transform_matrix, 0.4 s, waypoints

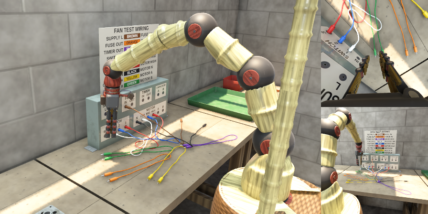R 695 84 117, 4 4 -100, -77 64 -1, 34. Base. Camera -177 928 681, 55 -76 -35, -80 -60 4
matrix: -0.639 -0.769 0.038 0.695 -0.768 0.640 0.036 0.084 -0.052 -0.006 -0.999 0.117; gripper: 0.034
base: 0.000 0.000 0.000

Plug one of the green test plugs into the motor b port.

matrix: -0.589 -0.807 0.037 0.694 -0.806 0.590 0.041 0.086 -0.055 -0.006 -0.998 0.085
